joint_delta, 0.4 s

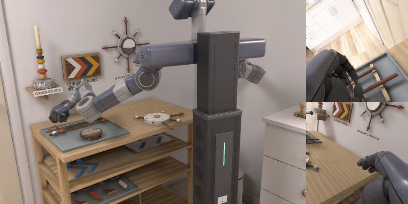R joints 58 77 -64 37 129 -96 -60, 545 -374 183, -7 59 -80, 64 64 42, 96, tips 15 -12 123, 21 106 124, 4 106 125, -13 107 122, -28 104 102. L joints 60 63 -72 67 12 -99 103, 503 574 53, 10 18 -98, 26 -95 -15, 2, tips 18 -34 107, 18 -60 108, 6 -44 74, -10 -40 66, -21 -39 60. Torso joints 541. Base. Camera -1068 642 580, 90 -35 -27, -37 -93 -3

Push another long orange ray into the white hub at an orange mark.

R500500500500500500500500 L490476492467483530510499t500501500i500500500m500500500r500500500l500500500
